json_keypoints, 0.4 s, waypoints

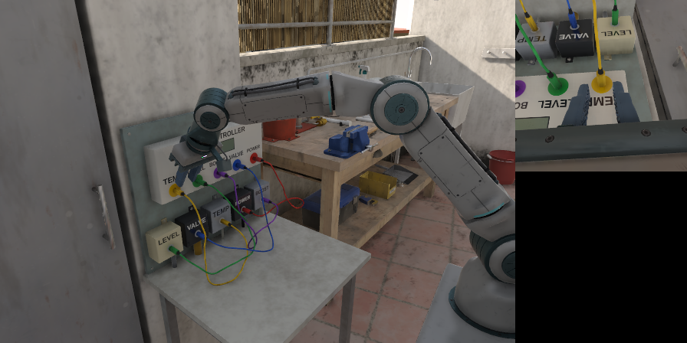R 721 254 294, 55 -6 -83, 8 100 -1, 28. Base. Camera 98 787 637, 56 -74 -38, -80 -59 -3
{"arm": {"points": [655.1, 261.3, 393.9, 718.9, 230.4, 294.1, 722.9, 278.4, 293.4]}, "base": [0.0, 0.0, 0.000]}

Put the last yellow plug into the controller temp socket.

{"arm": {"points": [540.2, 273.2, 403.9, 604.0, 242.0, 304.2, 608.1, 290.1, 303.5]}, "base": [-0.2, 0.0, -0.001]}
